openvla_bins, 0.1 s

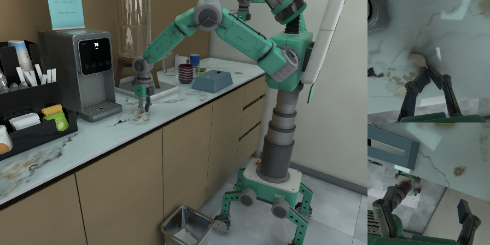R 357 -546 1671, -2 91 42, 48 -36 80, 116. L -176 -49 1220, -3 91 42, 60 -32 73, 3. Camera 1334, 2 -91 -42

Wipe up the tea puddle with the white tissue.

128 128 128 128 128 128 255 129 127 130 128 128 128 0
